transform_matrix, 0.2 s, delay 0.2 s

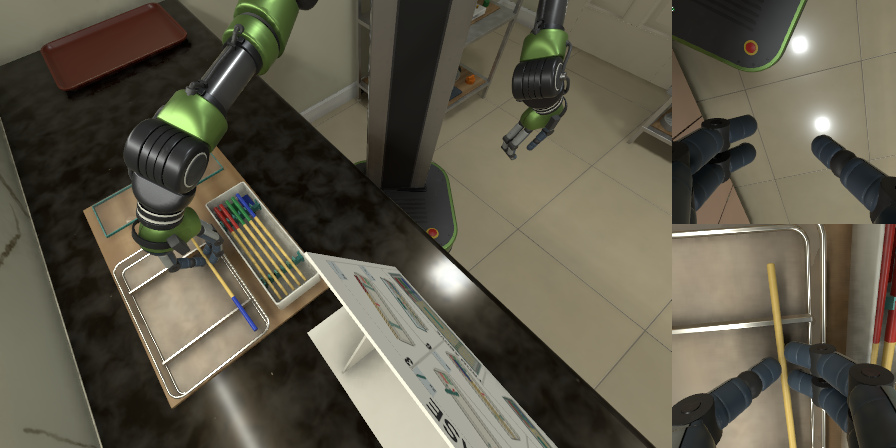R 542 -438 243, -5 5 -100, -66 75 7, 2, tips 0 -11 145, 12 9 147, -12 9 147. L 174 264 109, 0 1 -100, -34 94 1, 40, tips 0 29 146, 12 -28 147, -12 -28 147. Base. Camera 780 -157 773, -50 -7 -86, -3 100 -6
right matrix: -0.752 -0.658 -0.046 0.542 -0.659 0.750 0.051 -0.438 0.001 0.069 -0.998 0.243; gripper: 0.002; thumb: 0.000 -0.011 0.145; index: 0.012 0.009 0.147; middle: -0.012 0.009 0.147
left matrix: -0.941 -0.340 0.001 0.174 -0.340 0.940 0.006 0.264 -0.003 0.006 -1.000 0.109; gripper: 0.040; thumb: 0.000 0.029 0.146; index: 0.012 -0.028 0.147; middle: -0.012 -0.028 0.147
base: 0.000 0.000 0.000

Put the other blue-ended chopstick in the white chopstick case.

right matrix: -0.752 -0.658 -0.046 0.541 -0.659 0.750 0.051 -0.437 0.001 0.068 -0.998 0.252; gripper: 0.000; thumb: 0.000 -0.005 0.143; index: 0.012 0.006 0.145; middle: -0.012 0.005 0.145
left thumb: 0.000 0.029 0.145; index: 0.012 -0.027 0.147; middle: -0.012 -0.027 0.147
